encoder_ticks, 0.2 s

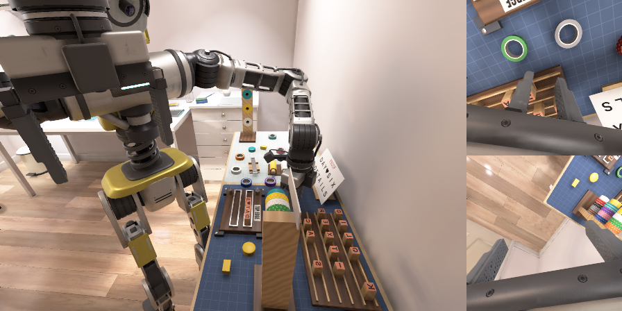R joints 123 34 -95 101 -60 98 -112, 387 -115 410, 0 0 -100, 0 100 0, 110. L joints 62 63 -83 111 72 -78 61, 382 276 84, -1 0 -100, -19 98 0, 31. Torso joints 475. Base. Camera 650 -143 526, -69 52 -51, 63 78 -5
3451,2436,969,3203,1364,3165,778,110,2759,2763,1098,3315,2867,1160,2738,31,475,0,0,2048

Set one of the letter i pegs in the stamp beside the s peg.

3450,2436,969,3202,1364,3165,778,110,2761,2737,1127,3214,2885,1156,2834,31,475,0,0,2048
